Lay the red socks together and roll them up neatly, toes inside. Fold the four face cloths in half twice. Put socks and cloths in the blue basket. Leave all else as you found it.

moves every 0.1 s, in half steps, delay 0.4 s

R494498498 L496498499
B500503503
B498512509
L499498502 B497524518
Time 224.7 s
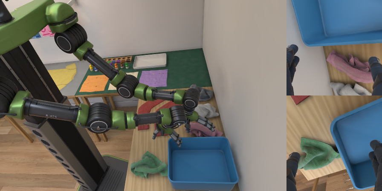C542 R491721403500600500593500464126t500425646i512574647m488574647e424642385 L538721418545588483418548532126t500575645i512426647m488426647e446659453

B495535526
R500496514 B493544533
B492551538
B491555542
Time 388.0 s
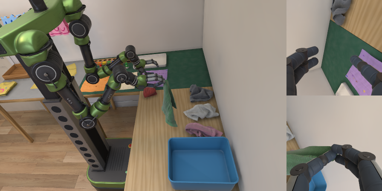C542 R494662458598518507519405475000t500495642i512503643m488507645e381693434 L480704552582556515445583490059t500539645i512463646m488463646e365693540

hold
hold
hold
hold
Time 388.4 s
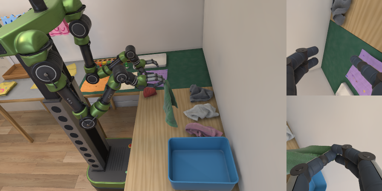C542 R494662458598518507519405475000t500495642i512503643m488507645e381693434 L480704552582556515445583490059t500539645i512463646m488463646e365693540

hold
hold
hold
hold
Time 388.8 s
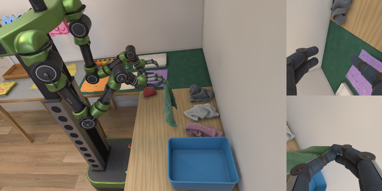C542 R494662458598518507519405475000t500495642i512503643m488507645e381693434 L480704552582556515445583490059t500539645i512463646m488463646e365693540

hold
hold
hold
hold
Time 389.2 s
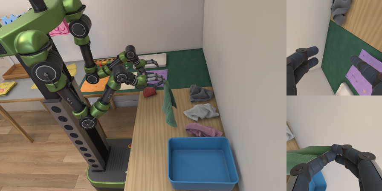C542 R494662458598518507519405475000t500495642i512503643m488507645e381693434 L480704552582556515445583490059t500539645i512463646m488463646e365693540

hold
hold
hold
hold
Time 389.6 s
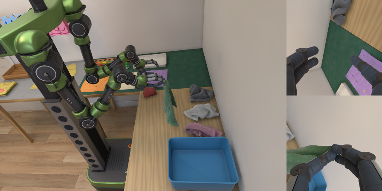C542 R494662458598518507519405475000t500495642i512503643m488507645e381693434 L480704552582556515445583490059t500539645i512463646m488463646e365693540

hold
hold
hold
hold
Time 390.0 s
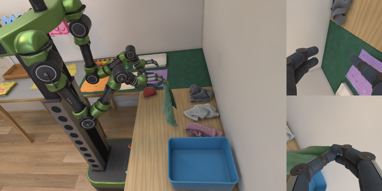C542 R494662458598518507519405475000t500495642i512503643m488507645e381693434 L480704552582556515445583490059t500539645i512463646m488463646e365693540

hold
hold
hold
hold
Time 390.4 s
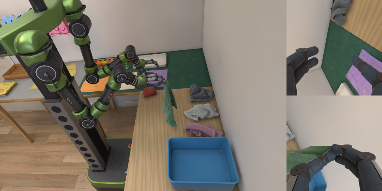C542 R494662458598518507519405475000t500495642i512503643m488507645e381693434 L480704552582556515445583490059t500539645i512463646m488463646e365693540

R497500500492498497500 L498500496494500501500i500499500m500499500
R497500500487494494500 L497502491489502502500
R496500502483492493500 L496502488486502502500
R496498502481490492500 L495502487484502501500t500501500i500499500
R498498503480488491500 L495504487482502502500
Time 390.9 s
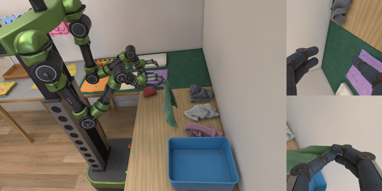C542 R494662458598518507519405475000t500495642i512503643m488507645e381693434 L480704552582556515445583490059t500539645i512463646m488463646e365693540

R498500503478488490500i500495498 L493504485481504503500
R496500502478488490500 L494504484479504505500
R496500502475488490500 L494504484478504504500t500501500i500499500m500499500
R496498502475486490500t500509495m500490496 L493504483478504504500
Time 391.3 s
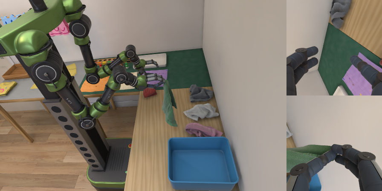C542 R494662458598515509516403484000t500495642i512503643m488507645e379693433 L480704550581558510444581485060t500539645i512462646m488462646e366693540

R496498502474486489500 L493506483476504503500
R496500502474486489500 L494506481476504503500
R496500502472486488500 L494506481476504503500t500501500i500499500m500499500
R496500502472486488500 L492504480475504504500
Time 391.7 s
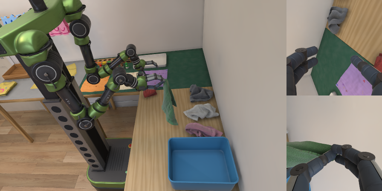C542 R494662459598511515511401499000t500495642i512502643m488507645e377693433 L479705547580560501442578476061t500540645i512462646m488462646e367693539

R498498503472484488500 L492506480475504504500
R498498503470484487500 L493506478473504503500
R495500504470484487500 L495506479473504503500i500499500m500499500
R495500504470484487500 L493506478472504505500
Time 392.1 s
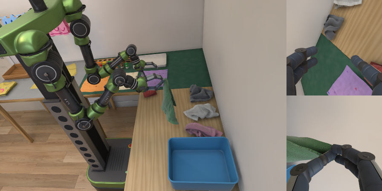C542 R494662459597507522504401515000t500495642i512502643m488507645e374693432 L478707543578561491440572466062t500540645i512461646m488461646e367693539

R496498502470484487500 L493506478472504505500
R498498503469484485500 L492508480472504505500
R498500503469484485500 L493506478472504505500t500501500m500499500
R496500502469484485500 L493508478472504505500
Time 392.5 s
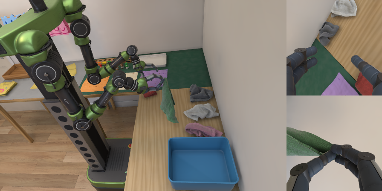C542 R494662461595504532492406535000t500495642i512502643m488507645e371694431 L477708539576561478437564456063t500541645i512460646m488461646e368693538

R495498504469482485500 L493506478473504503500
R495498504468482487500 L493506478473504503500
R497498505466482486500t500509496 L492506480473504503500t500501500i500499500m500499500
R498498503467484484500 L493508478472504505500
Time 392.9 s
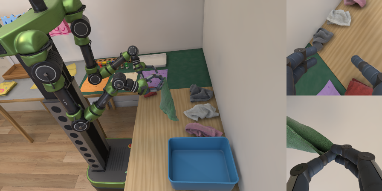C542 R493662461592503539482414548000t500495642i512502643m488507645e370694431 L476709535574559467434555448064t500541645i512460646m488460646e368693538

R498498503467484484500 L493508478472504505500
R498498503469482485500 L495508479473504503500
R498498503468482487500 L494508481473504503500i500499500
R496498502468482487500 L494506481475504504500
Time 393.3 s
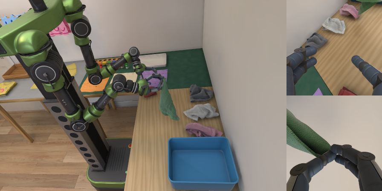C542 R493662462587504548470427561000t500495642i512502643m488507645e368694430 L475711531572554456432544442065t500542645i512460646m488460646e369693537

R495498504467484484500 L492506480475504504500
R495498504467484484500 L492506480475504504500
R497498505469482485500 L494508481476504503500t500501500i500499500m500499500
R498498503469482485500 L494506481476504503500
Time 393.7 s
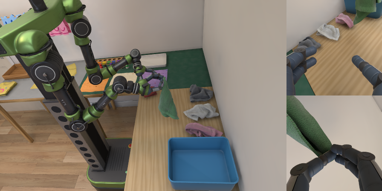C542 R493662463582507556457443570000t500495643i512502643m488507645e368694430 L475712528569548446429532437066t500542645i512459646m488459646e369693537

R498498503469484485500 L495506482478504504500
R498498503470484487500 L495506482479504502500
R497496505470484487500 L494506484481502503500t500501500i500499500m500499500
R497496505470484487500 L494504484481502503500
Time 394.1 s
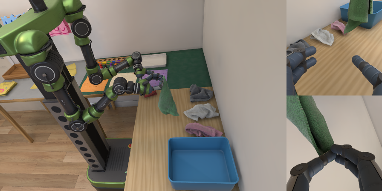C542 R492662464577512563445462575000t500495642i512502643m488507645e367694430 L474713524567541438427520435066t500542645i512459646m488459646e370693537

R497496505470484487500 L493504485481502503500
R498498503472484488500 L495504487483502503500
R498498503472486488500 L495504487484502501500
R498498503472486488500
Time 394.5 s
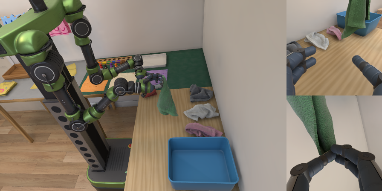C542 R492662465571518568435481574000t500495642i512502643m488507645e368694431 L473714521565534432425510434068t500543645i512458646m488458646e371693538

R497498505474486489500t500509496
R497498505475486490500
R496496502475486490500
R496496502476488488500
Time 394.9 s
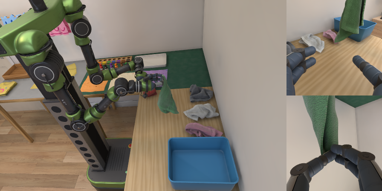C542 R492662466566525570428499569000t500495642i512503643m488507645e370694431 L473715518563527428424502435069t500543645i512458646m488458646e371693538

R498496503478488490500t500510495
R498498503478488490500
R498498503480488491500
R496498502480490491500
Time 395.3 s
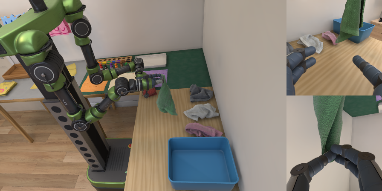C542 R492662467562533571422514561000t500495643i512503644m488507645e372694431 L472715518563526427424500435069t500543645i512458646m488458646e371693538

R496498502483490493500
R496498502489494495500
hold
hold
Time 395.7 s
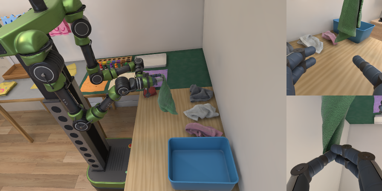C542 R492662467559538571419527553000t500495643i512503644m488507645e373694431 L472715518563526427424500435069t500543645i512458646m488458646e371693538

hold
hold
R498498499 L498500499
hold
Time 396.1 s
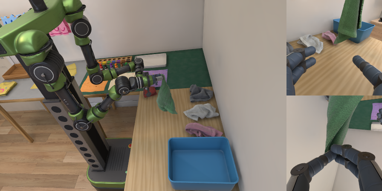C542 R492662468558542570418534547000t500495643i512503644m488507645e374693431 L472715518563526427424500435069t500543645i512458646m488458646e371693538

hold
hold
hold
hold
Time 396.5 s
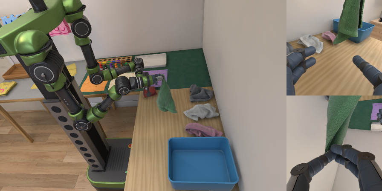C542 R492662468558542570418534547000t500495643i512503644m488507645e374693431 L472715518563526427424500435069t500543645i512458646m488458646e371693538

hold
hold
hold
hold
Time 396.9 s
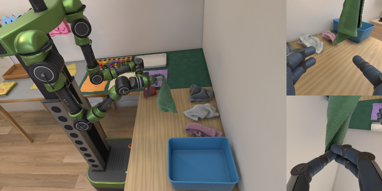C542 R492662468558542570418534547000t500495643i512503644m488507645e374693431 L473716518563526427424500435069t500543645i512458646m488458646e371693538

hold
hold
hold
hold
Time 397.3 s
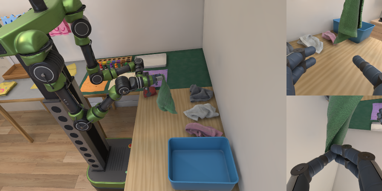C542 R492662468558542570418534547000t500495643i512503644m488507645e375693431 L473715518563526427424500435069t500543645i512458646m488458646e371693538

hold
hold
hold
hold
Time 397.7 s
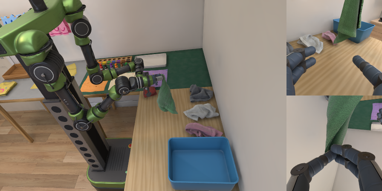C542 R492662468558542570418534547000t500495643i512503644m488507645e375693431 L473715518563526427424500435069t500543645i512458646m488458646e371693538

hold
hold
hold
L506498499501498513500
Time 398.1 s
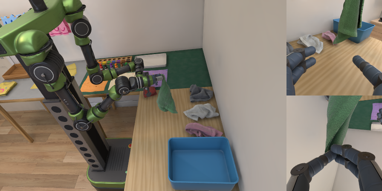C542 R492662468558542570418534547000t500495643i512503644m488507645e374693431 L473715518563526427424500435069t500543645i512458646m488458646e371693538

L516496499499496526500t500499500i500501500m500500501
L524496497500494534500
L525496496501494537500m500501500
L525496496501494537500t500496500i500503500m500504499
L525494496501494537500t500499500i500501500m500500499
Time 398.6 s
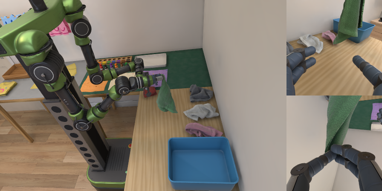C542 R492662468558542570418534547000t500495643i512503644m488507645e375693431 L473716517563527427424499435069t500544645i512458646m488458646e371693538

L523494494501494537500t500496500i500503500m500502500
L522494496501492537500t500500501i500501500
L522496496501492537500
L525496496499492536500t500499500
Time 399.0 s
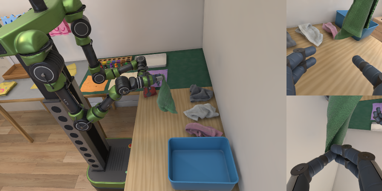C542 R492662468558542570418534547000t500495643i512503644m488507645e375693431 L477715517558541429429483432066t500542645i512459646m488459646e376694540

L523496494499494536500t500499499
L523494494501494537500
L523494494501494537500i500501500m500501500
L523494494501494537500i500500501m500501500
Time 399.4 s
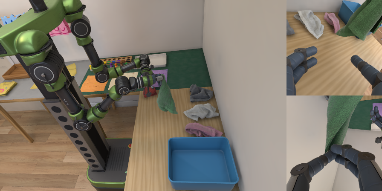C542 R492662468558542570418534547000t500495643i512503644m488507645e374693431 L482715516549555432439466429063t500541646i512461646m488461646e384693542

L522496496501492537500t500496500i500503500m500503500
L521496495501492537500t500498500m500502500
L521496495502492536500t500497500m500502500
L522494493500494534500t500500501i500501500m500501500
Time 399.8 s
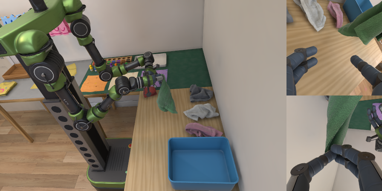C542 R492662468558542570418534547000t500495643i512503644m488507645e374693431 L486715516539564434449455427062t500539645i512461646m488461646e389693544

L522496493501494537500i500501500
L520496492501494537500t500499500
L519496494501492537500t500499500i500501500m500501500
L519496494501492537500
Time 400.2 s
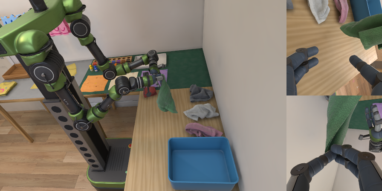C542 R492662468558542570418534547000t500495643i512503644m488507645e374693431 L490715515527571435464445425057t500537645i512463646m488463646e397692545

L518494491499494536500i500501500
L520494489500494534500m500501500
L519496487500494534500
L517496485502492536500t500499500
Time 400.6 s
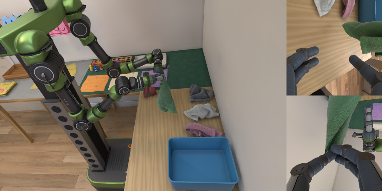C542 R492662468558542570418534547000t500495643i512503644m488507645e374693431 L493714514512576436480439423056t500537645i512464646m488463646e405689546

L516496480502492536500i500501500m500501500
L516494477502494536500
L514496473500494534500
L515496471500494534500t500499500
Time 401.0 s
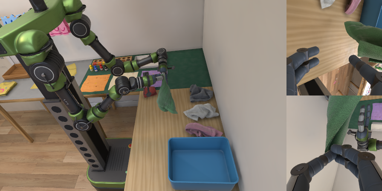C542 R492662468558542570418534547000t500495643i512503644m488507645e374693431 L497714512496577437499436423055t500536646i512464646m488464647e415686547

L515496469500492534500i500501500m500501500
L514496466502494536500
L514496463502494536500i500501500m500501500
L515494461500494534500
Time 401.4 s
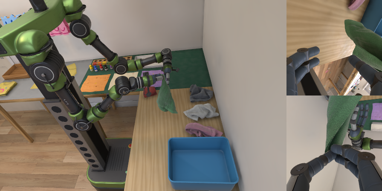C542 R492662468558542570418534547000t500495643i512503644m488507645e374693431 L500713508483576437513438423054t500536646i512465646m488465647e421683546

L513496460500492534500
L513496460500492534500t500499500
L511496459502492536500i500501500m500501500
L510494458502494536500
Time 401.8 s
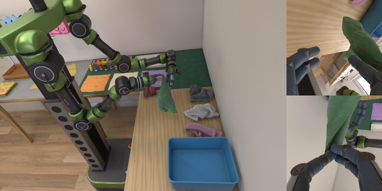C542 R492662468558542570418534547000t500495643i512503644m488507645e374693431 L502713503470571436529443423053t500535646i512465646m488465647e428679545

L508496457500494534500
L510494458500494532500
L505496472501494523500
hold
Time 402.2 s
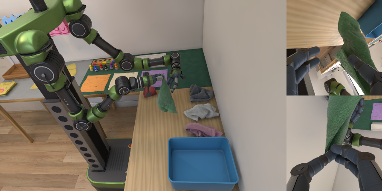C542 R492662468558542570418534547000t500495643i512503644m488507645e374693431 L505712496458563435544452424052t500534646i512466646m488466647e434675543

L498498496
hold
hold
L492500497t500499500
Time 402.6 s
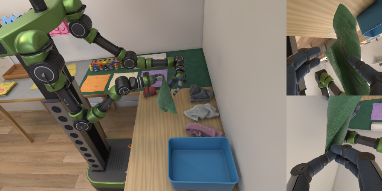C542 R492662468558542570418534547000t500495643i512503644m488507645e374693431 L506711489448554433555462426051t500534646i512466647m488466647e440670540

L488500496i500501500m500501500
L483500493
L480500491t500499500
L477502491i500501500m500501500
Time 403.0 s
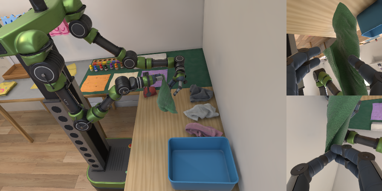C542 R492662468558542570418534547000t500495643i512503644m488507645e374693431 L506711488448554433556463426051t500534646i512466647m488466647e441670540

L475502490
L475502490i500501500m500501500
L474502489
L474502489
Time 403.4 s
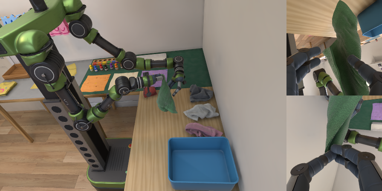C542 R492662468558542570418534547000t500495643i512503644m488507645e374693431 L504712487448554433556463426050t500533646i512467647m488467647e438672539

L474502489t500499500
L475502490i500501500m500501500
L477502491
L480500493i500501500m500501500
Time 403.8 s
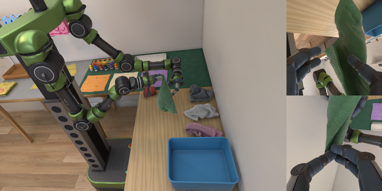C542 R492662468558542570418534547000t500495643i512503644m488507645e374693431 L500712485448554433556463426048t500533646i512468647m488468647e434675539

L483500493
hold
hold
hold
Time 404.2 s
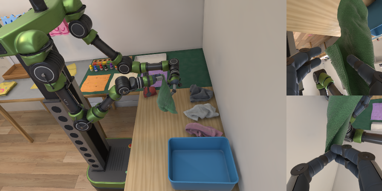C542 R492662468558542570418534547000t500495643i512503644m488507645e374693431 L496713484448554433556463426047t500532646i512468647m488468647e429678538

hold
L497500498t500498500i500501500m500502500
L493502495t500493498i500505499m500505499
L493504493t500495500i500505500m500505500
L495502494t500495500i500505500m500505500
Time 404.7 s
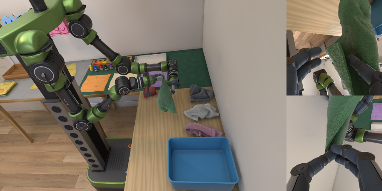C542 R492662468558542570418534547000t500495643i512503644m488507645e374693431 L494713483448554433556463426047t500532646i512468647m488468647e428679538

L496502495t500497501i500504501m500504501
L496500495t500499500i500501500m500501500
Lt500494498i500504499m500505499
Lt500499500i500502500m500502500
Lt500495499i500504499m500504499
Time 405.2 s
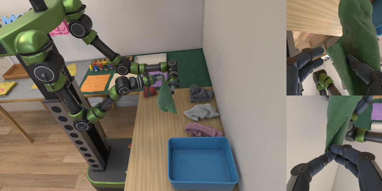C542 R492662468558542570418534547000t500495643i512503644m488507645e374693431 L494714482448554433556463426037t500527645i512473646m488473646e427680538

L497500500t500499501i500502500m500502500
Lt500498500i500502500m500502500
Lt500493498i500506499m500507499
L497498500t500499500i500501500m500501500
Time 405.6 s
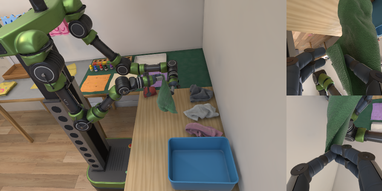C542 R492662468558542570418534547000t500495643i512503644m488507645e374693431 L494714481448554433556463426029t500523645i512477646m488477646e427680537

Lt500495499i500503499m500504499
Lt500502501i500499501m500499501
Lt500496499i500504499m500504499
Lt500502501i500501501m500500501
hold
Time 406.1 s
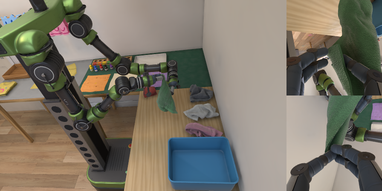C542 R492662468558542570418534547000t500495643i512503644m488507645e374693431 L494714481448554433556463426020t500518644i512481646m488482646e427680537

Lt500498500i500501500m500502500
Lt500499500i500502500m500502500
Lt500496499i500503499m500504499
Lt500500501i500502501m500500501
Lt500497499i500502499m500503499
Lt500499501i500501501m500502501
Lt500498499i500502499m500502499
Lt500493497i500506498m500506498
Lt500487494i500511496m500511496
Lt500487494i500511496m500510496
Lt500492497
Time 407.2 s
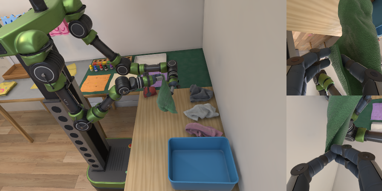C542 R492662468558542570418534547000t500495643i512503644m488507645e374693431 L494714481448554433556463426011t500514644i512485646m488486646e427680537

Lt500492497m500507497
hold
hold
Li500506498m500508497
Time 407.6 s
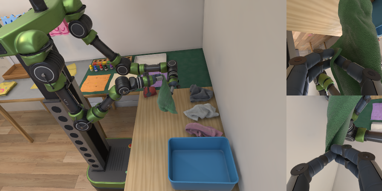C542 R492662468558542570418534547000t500495643i512503644m488507645e374693431 L494714481448554433556463426000t500507642i512492644m488492644e427680537

hold
hold
Lt500492497
hold
